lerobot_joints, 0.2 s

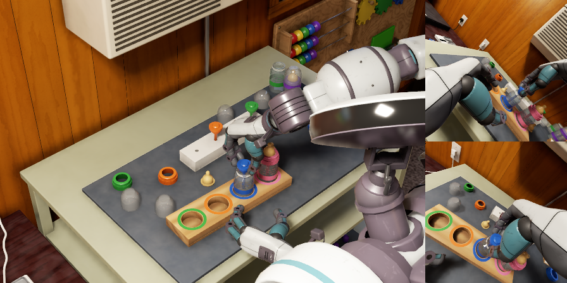R joints 128 61 -109 132 47 -68 80, 634 -194 136, 0 0 -100, 100 3 0, 31, tips 21 30 153, 30 81 155, 6 82 154. L joints 50 23 -78 130 -52 -85 151, 513 -131 91, 70 -67 -23, -69 -72 0, 69, tips 21 -13 153, 30 -102 155, 6 -102 155. Torso joints 388. Base. Camera -217 691 1269, 56 -51 -66, -67 -74 1
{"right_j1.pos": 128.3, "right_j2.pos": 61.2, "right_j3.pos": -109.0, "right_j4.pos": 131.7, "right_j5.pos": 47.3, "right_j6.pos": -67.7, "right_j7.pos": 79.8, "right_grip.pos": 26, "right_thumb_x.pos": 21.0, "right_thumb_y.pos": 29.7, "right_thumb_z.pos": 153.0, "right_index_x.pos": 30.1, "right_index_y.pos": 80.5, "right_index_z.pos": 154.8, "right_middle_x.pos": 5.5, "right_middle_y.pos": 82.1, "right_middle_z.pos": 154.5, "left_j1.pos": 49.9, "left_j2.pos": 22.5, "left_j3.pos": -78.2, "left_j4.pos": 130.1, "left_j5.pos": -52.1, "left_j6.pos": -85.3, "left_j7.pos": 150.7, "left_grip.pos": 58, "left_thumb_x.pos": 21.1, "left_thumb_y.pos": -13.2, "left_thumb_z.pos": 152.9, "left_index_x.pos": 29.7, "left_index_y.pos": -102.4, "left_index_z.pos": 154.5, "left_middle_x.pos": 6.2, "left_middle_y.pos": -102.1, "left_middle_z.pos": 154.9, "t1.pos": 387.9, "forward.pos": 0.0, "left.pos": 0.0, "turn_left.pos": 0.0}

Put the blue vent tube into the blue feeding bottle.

{"right_j1.pos": 127.0, "right_j2.pos": 61.1, "right_j3.pos": -109.2, "right_j4.pos": 131.4, "right_j5.pos": 45.7, "right_j6.pos": -67.2, "right_j7.pos": 80.4, "right_grip.pos": 14, "right_thumb_x.pos": 21.3, "right_thumb_y.pos": 35.2, "right_thumb_z.pos": 152.3, "right_index_x.pos": 29.9, "right_index_y.pos": 76.1, "right_index_z.pos": 153.8, "right_middle_x.pos": 5.6, "right_middle_y.pos": 81.1, "right_middle_z.pos": 153.8, "left_j1.pos": 49.9, "left_j2.pos": 22.6, "left_j3.pos": -78.2, "left_j4.pos": 130.1, "left_j5.pos": -52.1, "left_j6.pos": -85.3, "left_j7.pos": 150.7, "left_grip.pos": 58, "left_thumb_x.pos": 21.2, "left_thumb_y.pos": -13.2, "left_thumb_z.pos": 152.8, "left_index_x.pos": 29.7, "left_index_y.pos": -102.1, "left_index_z.pos": 154.9, "left_middle_x.pos": 6.3, "left_middle_y.pos": -102.5, "left_middle_z.pos": 155.0, "t1.pos": 388.0, "forward.pos": 0.0, "left.pos": 0.1, "turn_left.pos": 0.0}
